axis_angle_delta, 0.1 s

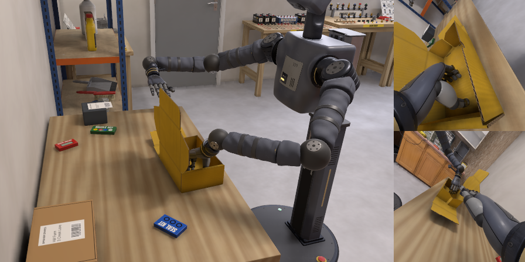R 563 -324 145, -1 42 -91, -1 91 42, 28, tips 55 104 74, 27 141 101, 5 154 102, -18 145 97, -40 123 85. L 534 105 18, 13 3 -99, -25 97 -1, 61, tips 15 -8 125, 21 -84 125, 4 -85 125, -13 -86 122, -27 -88 109. Base. Camera 928 1199 778, -30 -84 -45, -95 32 4

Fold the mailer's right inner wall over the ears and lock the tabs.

right position: 0.1 0.0 -0.1; rotation: -0.22 0.82 -0.53 0.1; gripper: 2.9; thumb: -0.1 0.1 0.0; index: 0.0 0.3 -0.4; middle: 0.0 0.0 0.0; ring: 0.0 -0.1 0.0; little: 0.0 -0.1 0.0
left position: -0.1 0.2 -1.9; rotation: 0.89 0.46 0.02 0.6; gripper: 6.2; thumb: 0.0 0.0 0.0; index: 0.0 -0.1 0.0; middle: 0.0 0.0 0.0; ring: 0.0 0.0 0.0; little: 0.0 -0.1 0.0
base: 0.0 0.0 0.0
